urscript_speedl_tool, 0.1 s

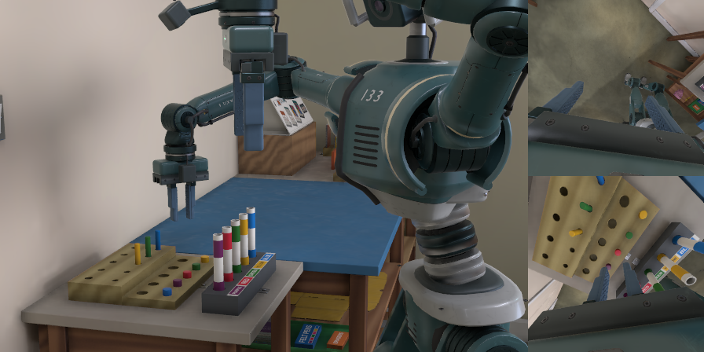R -180 411 1678, 0 100 -1, 87 0 50, 26. L -20 127 914, 0 100 0, -12 0 99, 110. Base. Camera 563, 0 19 98, 100 1 0

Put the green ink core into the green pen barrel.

speedl(in_tool([0.207, -0.068, 0.075, 0.00, 0.00, 0.00]), a=5) # right
rq_move(195) # right
speedl(in_tool([0.000, 0.000, 0.000, 0.00, 0.00, 0.00]), a=5) # left
rq_move(0) # left
set_base([0.000, 0.000, 0.00])
